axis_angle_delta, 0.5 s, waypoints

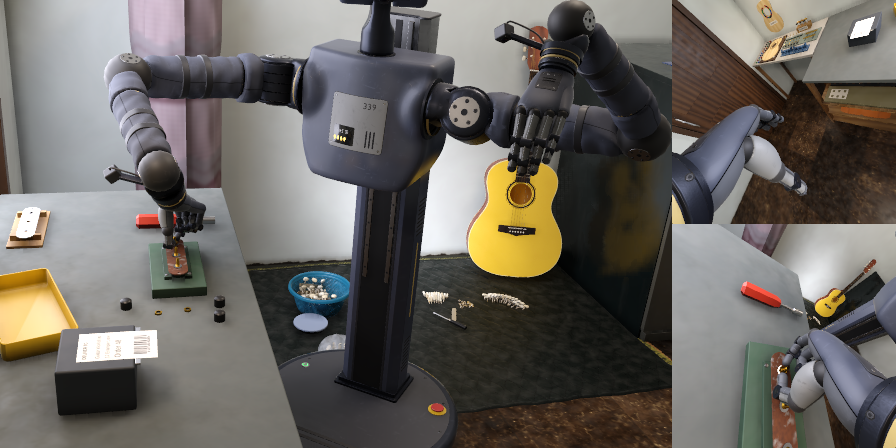R 429 -237 37, 0 0 -100, -97 -25 0, 6, tips 17 31 107, 18 59 108, 6 45 63, -10 43 56, -22 42 51. L 375 411 345, 0 0 -100, -100 0 0, 96, tips 15 12 123, 21 -106 124, 4 -106 125, -13 -107 122, -28 -104 102. Camera 1607 669 740, -83 -39 -40, -45 89 6

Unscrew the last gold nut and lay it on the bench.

right position: 0.2 0.0 0.0; rotation: 0.01 0.00 -1.00 62.8; gripper: 0.6; thumb: 0.0 0.0 0.0; index: -0.1 0.3 0.0; middle: 0.0 -0.1 0.9; ring: 0.0 -0.2 0.7; little: 0.0 -0.2 0.6
left position: 0.0 0.0 0.0; rotation: 0.09 -0.05 0.99 0.1
